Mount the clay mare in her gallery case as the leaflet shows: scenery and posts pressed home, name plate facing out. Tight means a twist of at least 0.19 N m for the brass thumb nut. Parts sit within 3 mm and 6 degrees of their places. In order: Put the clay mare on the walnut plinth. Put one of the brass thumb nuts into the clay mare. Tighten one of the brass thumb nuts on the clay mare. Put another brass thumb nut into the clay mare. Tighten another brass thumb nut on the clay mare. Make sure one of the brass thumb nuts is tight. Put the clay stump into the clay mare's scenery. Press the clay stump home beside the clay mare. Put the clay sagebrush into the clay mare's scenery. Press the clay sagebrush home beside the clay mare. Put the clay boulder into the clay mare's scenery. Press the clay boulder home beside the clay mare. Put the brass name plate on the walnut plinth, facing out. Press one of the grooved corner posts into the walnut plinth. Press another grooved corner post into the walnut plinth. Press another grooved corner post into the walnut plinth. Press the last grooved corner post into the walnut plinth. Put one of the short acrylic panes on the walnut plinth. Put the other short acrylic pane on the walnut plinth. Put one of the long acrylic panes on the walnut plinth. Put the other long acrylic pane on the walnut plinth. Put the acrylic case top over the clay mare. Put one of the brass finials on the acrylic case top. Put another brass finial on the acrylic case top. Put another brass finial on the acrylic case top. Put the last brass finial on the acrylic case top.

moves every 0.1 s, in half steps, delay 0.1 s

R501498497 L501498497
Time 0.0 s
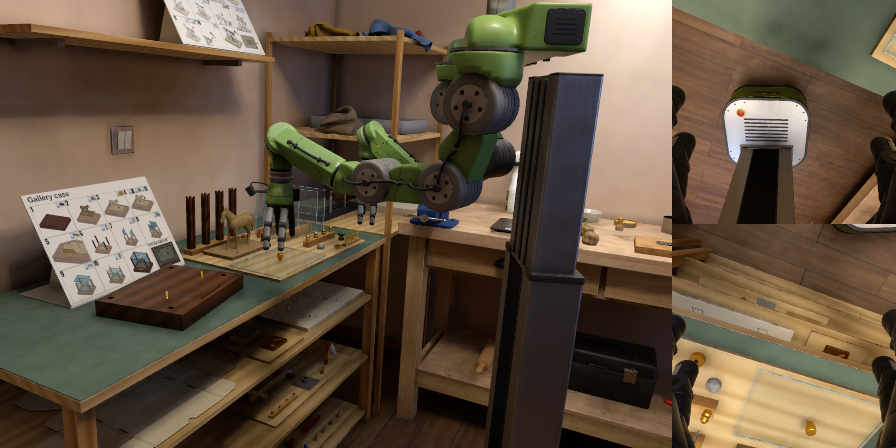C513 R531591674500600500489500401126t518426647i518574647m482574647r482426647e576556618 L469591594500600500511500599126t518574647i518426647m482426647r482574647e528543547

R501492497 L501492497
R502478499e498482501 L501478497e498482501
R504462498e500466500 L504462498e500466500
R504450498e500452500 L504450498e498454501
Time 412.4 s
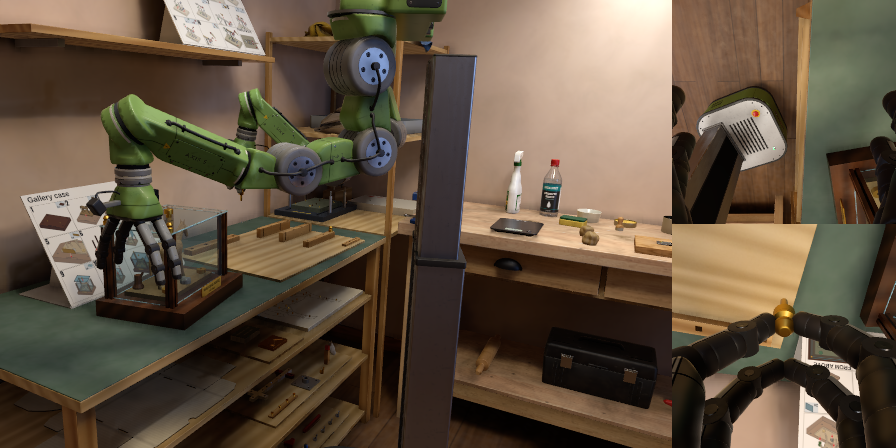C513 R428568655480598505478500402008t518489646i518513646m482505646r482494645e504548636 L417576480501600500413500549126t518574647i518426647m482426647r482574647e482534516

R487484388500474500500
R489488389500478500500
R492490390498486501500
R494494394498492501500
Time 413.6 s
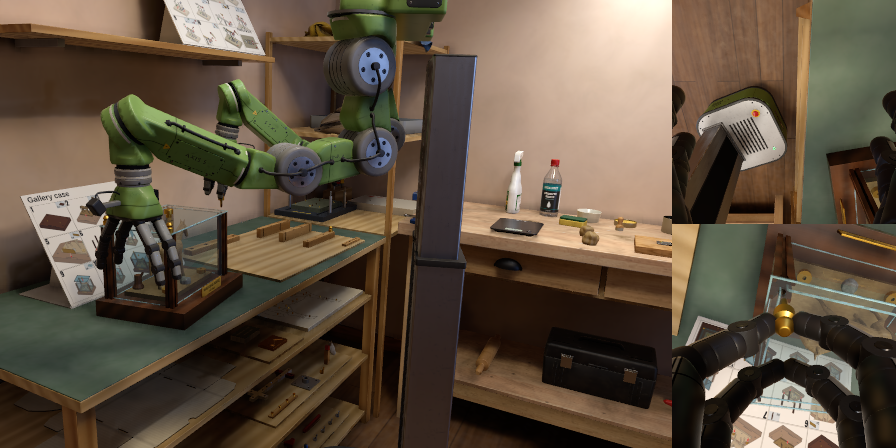C513 R424564608480598501500501400008t518489646i518513646m482505646r482494645e500544624 L417576480501600500413500549126t518574647i518426647m482426647r482574647e482534516

Re518462504
Re518460504
R502498504
hold
R504502503
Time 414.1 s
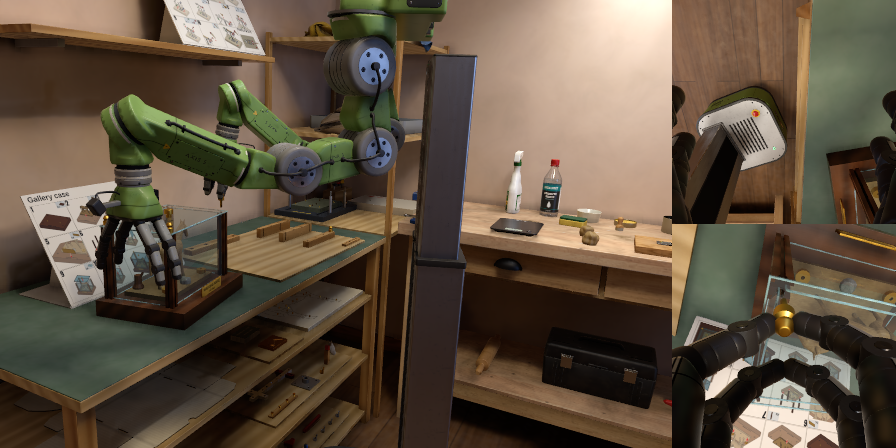C513 R424564608479598500500500400008t518489646i518513646m482505646r482494645e500545625 L417576480501600500413500549126t518574647i518426647m482426647r482574647e482534516

R504506503
R504510503
R504510503e504504503
R504510503e504502503
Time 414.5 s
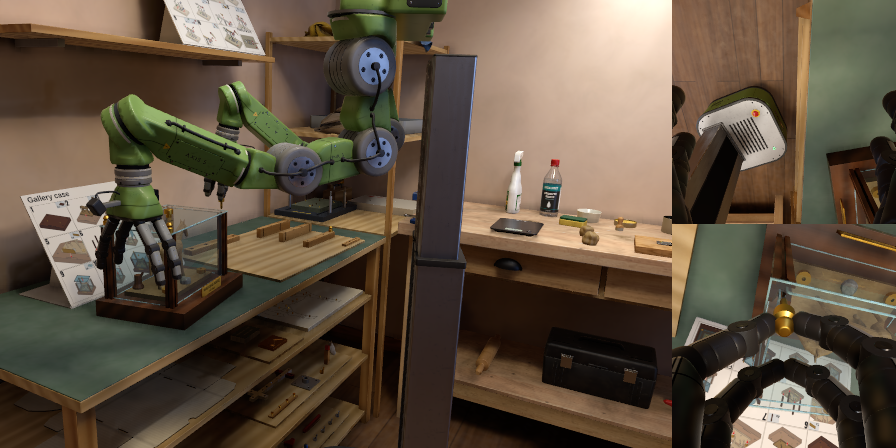C513 R424565608479598500500500400008t518489646i518513646m482505646r482494645e500546625 L417576480501600500413500549126t518574647i518426647m482426647r482574647e482534516

R504510503e504502503
R503510501e501502502
R503508501e501502502
R503508501e501502502
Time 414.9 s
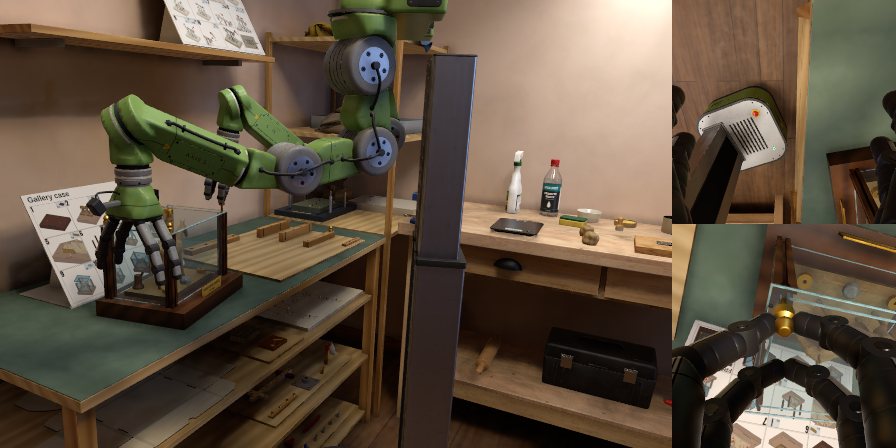C513 R424568608479598500500500400008t518489646i518513646m482505646r482494645e501546625 L417576480501600500413500549126t518574647i518426647m482426647r482574647e482534516

R503508501e504502503
R503508501e504500503
R503510501e504502503
R503510501e504502503
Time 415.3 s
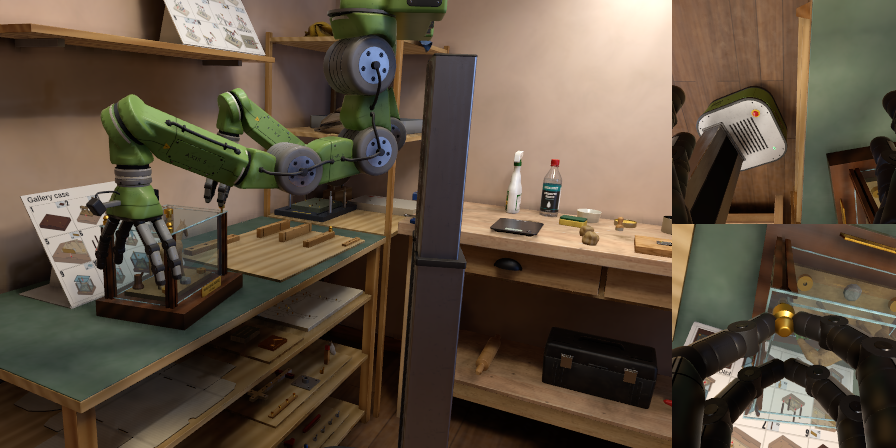C513 R424570608479598500500500400008t518489646i518512646m482505646r482494645e502547625 L417576480501600500413500549126t518574647i518426647m482426647r482574647e482534516

R503508501t500506498i500491497m500492497r500508497e501502502
Rt500501500i500499500m500499500r500501500e499500503
Rt500499500i500501500m500501500r500499500
Rt500499500i500502500m500501500r500499500
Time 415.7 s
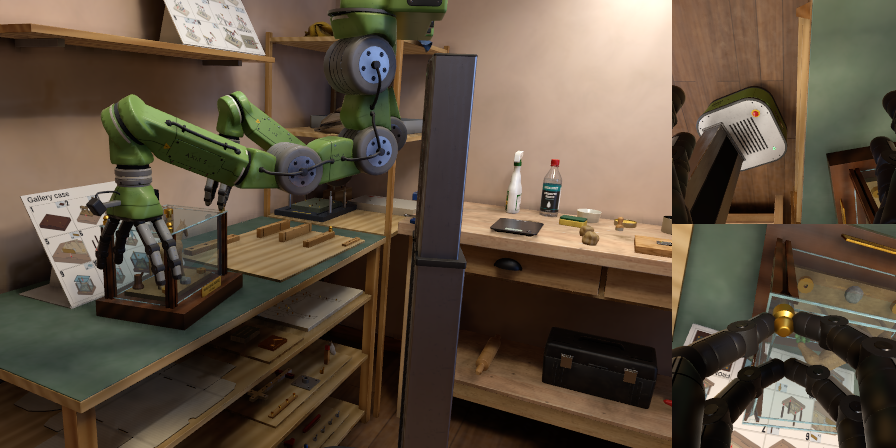C513 R424571608479598500500500400009t518488646i518513646m482506646r482494646e503547625 L417576480501600500413500549126t518574647i518426647m482426647r482574647e482534516

Rt500498499i500502499m500502499r500498499
Rt500498500i500503500m500502500r500498500
Rt500495500i500504500m500509500r500492500
Rt500495501i500503501m500509501r500492501
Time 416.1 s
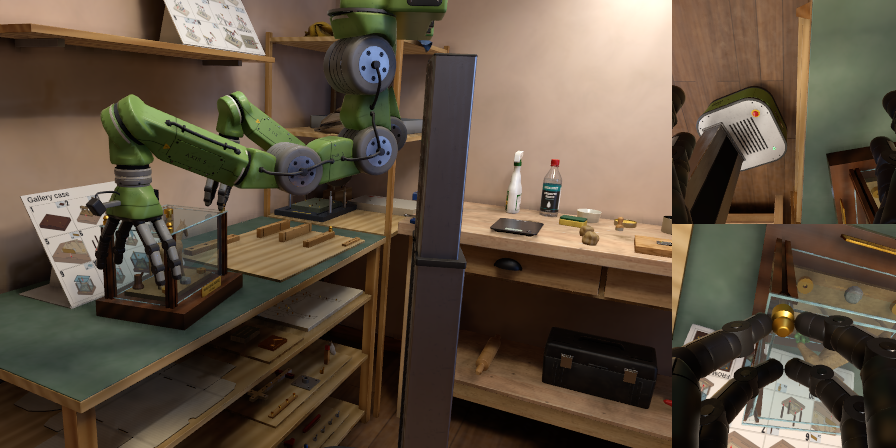C513 R424571608479598500500500400015t518485646i518516646m482508646r482491646e503547625 L417576480501600500413500549126t518574647i518426647m482426647r482574647e482534516

Rt500497500i500501500
Rt500501500m500504500
Rt500501500m500502500r500498500
hold
Rr500499500
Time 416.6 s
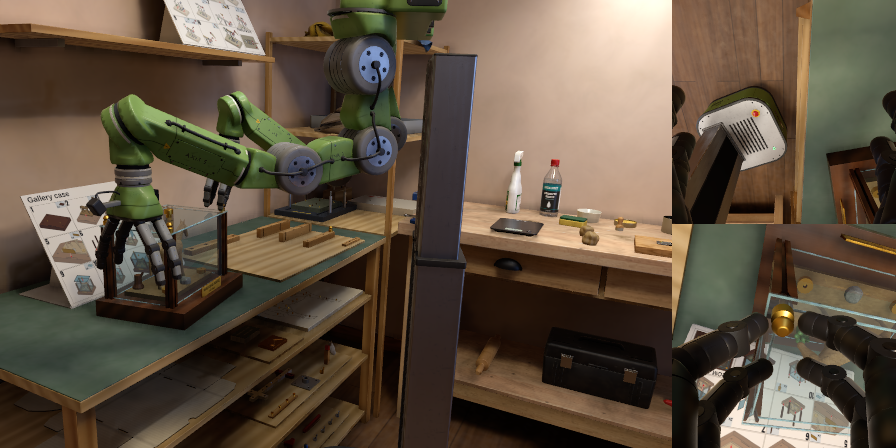C513 R424571608479598500500500400019t518482647i518517646m482517646r482483646e503547625 L417576480501600500413500549126t518574647i518426647m482426647r482574647e482534516

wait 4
R504498504
hold
hold
hold
